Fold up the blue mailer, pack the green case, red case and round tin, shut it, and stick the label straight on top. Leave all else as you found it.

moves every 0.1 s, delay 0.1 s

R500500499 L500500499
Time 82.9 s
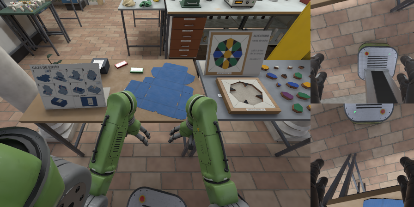C552 R538649310500600500403500524126t518426647i518574647m482574647r482426647e550614240 L475649316500600500597500476126t518574647i518426647m482426647r482574647e454614247

hold
hold
L500499499
R500499499
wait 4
R502500501500499499500 L498500501501499501500t500499500i500501500m500501500r500499500
R511501506502496494500t500506500i500494500m500494500r500506500 L489499506504497505500t500495500i500505500m500505500r500495500
R523501514504493489500t500512500i500489500m500489500r500511500 L477497513508493510500i500505500m500505500r500495500
R537500523505488482500t500511500i500489500m500489500r500511500 L462492522514489516500t500495500i500505500m500505500r500495500
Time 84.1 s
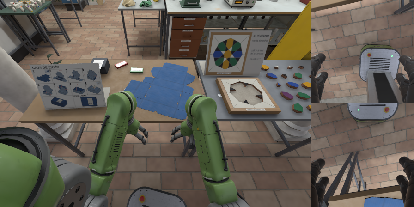C552 R541649312506600502402505520124t518430647i518570647m482570647r482430647e550614240 L471649318495600504598505479125t518571647i518429647m482429647r482571647e454614247

R547496529505484476500t500509499i500490499m500490499r500510499e498507514 L451487529518486521500t500497500i500504500m500504500r500496500e500507501
R552490533504481471500t500506500i500489500m500489500r500511500 L446479531522484524500t500497500i500504500m500504500r500495500
R554484536503480469500t500505500i500489500m500489500r500511500 L447472529524484524500t500497500i500504500m500504500r500496500
R551478537502480468500t500505500i500488500m500488500r500512500 L451463526526485523500t500497500i500504500m500504500r500496500
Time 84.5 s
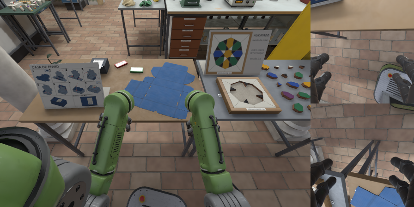C552 R562646325538592512408538498097t518442647i518555647m482555647r482445647e549615246 L450641331464590526593536505115t518566647i518435647m482435647r482564647e454617247

R548473537501480468500t500507500i500489498m500489498r500511498 L455458524526487522500t500497500i500504500m500504500r500496500
R543468536500480467500t500508500i500489493m500489493r500511493 L461453520527489522500t500497500i500504500m500504500r500496500
R539464536499481467500t500508500i500488487m500488487r500512487 L465448517528490521500t500497500i500504500m500504500r500496500
R533460536497481466500t500509497i500488486m500488486r500512486 L472444514528492521500t500497500i500504500m500504500r500496500
